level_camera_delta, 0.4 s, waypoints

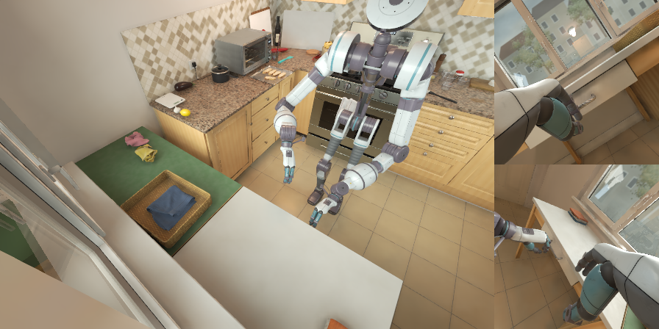R 200 989 883, -9 99 -10, -4 -11 -99, 86, tips 21 4 153, 30 111 154, 5 111 154. L 345 1175 669, -38 82 -43, 55 58 61, 4, tips 21 -46 153, 30 -70 154, 6 -70 155. Base. Camera 1859, -3 71 70, 100 4 0

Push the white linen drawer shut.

R500500500500500500501t500500500i500500500m500500500 L537472519504507496525t500514500i500486500m500486500 B500500500
